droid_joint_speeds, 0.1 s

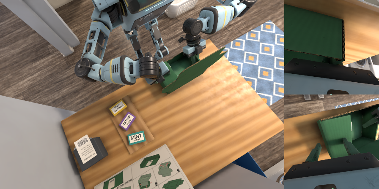R joints 111 48 -65 107 -80 89 -121, 499 -170 937, -1 38 -92, -1 92 38, 71. L joints 115 25 -85 121 -128 98 -87, 501 61 878, 55 2 -84, -2 100 1, 9. Torso joints 334. Base. Camera 704 -348 1581, -26 6 -96, 49 87 -8

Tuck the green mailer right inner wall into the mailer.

[0.04, -0.06, -0.12, 0.19, -0.37, -0.03, 0.15, 0.51, 0.00, 0.00, 0.00, 0.00, 0.00, 0.00, 0.00, 1.00, 0.000, 0.000, 0.000, 0.00]
